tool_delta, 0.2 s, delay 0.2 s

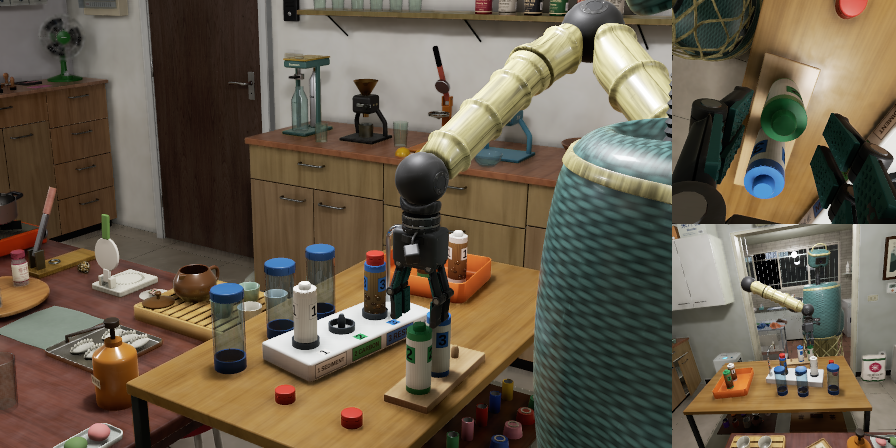R 137 561 1319, 0 100 -1, -84 1 55, 61. Base. Camera 1616, 0 29 96, 100 1 0

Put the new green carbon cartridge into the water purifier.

R500500543500500500500 B500500500
